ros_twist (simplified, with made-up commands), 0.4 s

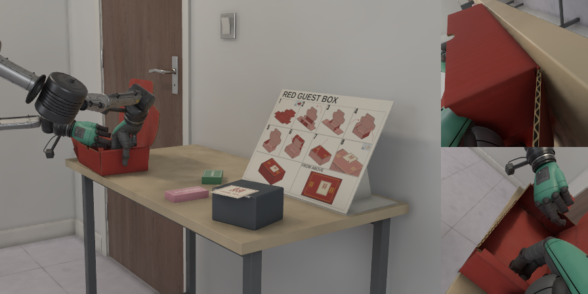R 542 -88 791, 1 -2 -100, 4 100 -2, 15, tips 16 33 124, 24 64 124, 5 62 124, -10 44 57, -22 42 51. L 611 123 800, 95 -4 -31, 5 100 4, 0, tips 16 -40 124, 17 -52 126, 7 -52 124, -10 -43 56, -22 -41 51. Base. Camera -214 -1623 1146, 58 80 -18, 81 -59 1

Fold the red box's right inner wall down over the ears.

right_twist: {linear: {x: 0.000, y: 0.005, z: -0.022}, angular: {x: -0.43, y: 0.03, z: 0.00}}
right_gripper: {position: 0.022}
right_thumb: {thumb_x: -0.002, thumb_y: -0.011, thumb_z: 0.000}
right_index: {index_x: 0.001, index_y: 0.011, index_z: 0.001}
right_middle: {middle_x: 0.000, middle_y: 0.014, middle_z: 0.002}
right_ring: {ring_x: 0.000, ring_y: 0.000, ring_z: 0.000}
right_little: {little_x: 0.000, little_y: 0.000, little_z: 0.000}
left_twist: {linear: {x: 0.000, y: 0.000, z: 0.000}, angular: {x: 0.00, y: 0.00, z: 0.00}}
left_gripper: {position: 0.000}
left_thumb: {thumb_x: 0.000, thumb_y: 0.000, thumb_z: 0.000}
left_index: {index_x: 0.000, index_y: 0.000, index_z: 0.000}
left_middle: {middle_x: 0.000, middle_y: 0.000, middle_z: 0.000}
left_ring: {ring_x: 0.000, ring_y: 0.000, ring_z: 0.000}
left_little: {little_x: 0.000, little_y: 0.000, little_z: 0.000}
cmd_vel: {linear: {x: 0.000, y: 0.000}, angular: {z: 0.000}}
